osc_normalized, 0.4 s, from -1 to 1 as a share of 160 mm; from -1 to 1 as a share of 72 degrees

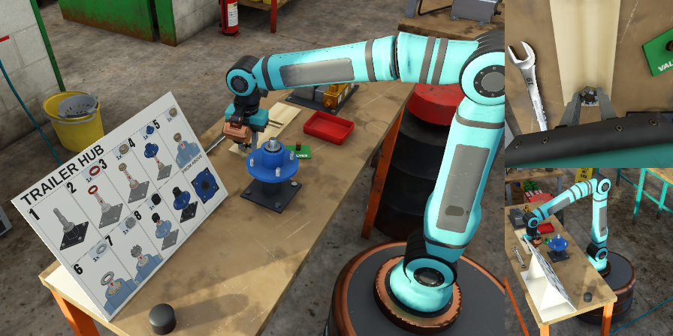R 553 282 885, 0 0 -100, -83 -55 0, 29. Base. Camera -230 868 1644, 60 -46 -65, -61 -79 -1

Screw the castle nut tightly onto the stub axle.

[-0.043, 0.013, 0.258, 0.004, -0.002, 0.040, 0.99, 0.000, 0.000, 0.000]
